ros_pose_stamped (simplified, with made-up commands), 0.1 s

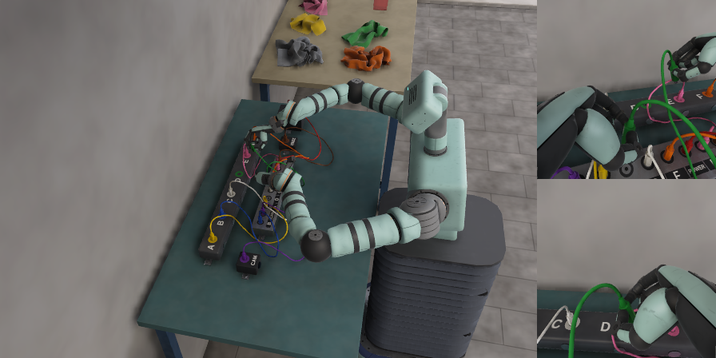R 667 -110 1030, 23 66 -72, 95 -30 3, 2, tips 14 28 90, 15 48 91, 5 38 52. L 586 -10 999, 4 -72 -70, -100 -8 2, 3, tips 15 -27 90, 15 -49 92, 5 -37 53. Base. Camera 209 1280 2275, 20 -69 -69, -97 -23 -5
right_pose: {position: {x: 0.6673, y: -0.1100, z: 1.0299}, orientation: {x: -0.745, y: -0.551, z: -0.311, w: 0.211}}
right_gripper: {position: 0.0025}
right_thumb: {thumb_x: 0.0139, thumb_y: 0.0280, thumb_z: 0.0895}
right_index: {index_x: 0.0153, index_y: 0.0483, index_z: 0.0915}
right_middle: {middle_x: 0.0052, middle_y: 0.0379, middle_z: 0.0522}
left_pose: {position: {x: 0.5860, y: -0.0101, z: 0.9991}, orientation: {x: 0.678, y: -0.623, z: 0.281, w: 0.270}}
left_gripper: {position: 0.0034}
left_thumb: {thumb_x: 0.0151, thumb_y: -0.0270, thumb_z: 0.0905}
left_index: {index_x: 0.0152, index_y: -0.0488, index_z: 0.0918}
left_middle: {middle_x: 0.0053, middle_y: -0.0374, middle_z: 0.0531}
base: {forward: 0.0000, left: 0.0000, turn_left: 0.000}

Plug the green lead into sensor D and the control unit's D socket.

right_pose: {position: {x: 0.7110, y: -0.1008, z: 1.0149}, orientation: {x: -0.732, y: -0.529, z: -0.355, w: 0.242}}
right_gripper: {position: 0.0004}
right_thumb: {thumb_x: 0.0160, thumb_y: 0.0420, thumb_z: 0.0825}
right_index: {index_x: 0.0185, index_y: 0.0340, index_z: 0.0822}
right_middle: {middle_x: 0.0052, middle_y: 0.0375, middle_z: 0.0526}
left_pose: {position: {x: 0.5906, y: -0.0100, z: 0.9761}, orientation: {x: 0.664, y: -0.608, z: 0.314, w: 0.300}}
left_gripper: {position: 0.0000}
left_thumb: {thumb_x: 0.0171, thumb_y: -0.0431, thumb_z: 0.0814}
left_index: {index_x: 0.0188, index_y: -0.0339, index_z: 0.0819}
left_middle: {middle_x: 0.0053, middle_y: -0.0374, middle_z: 0.0530}
base: {forward: 0.0001, left: 0.0000, turn_left: 0.000}
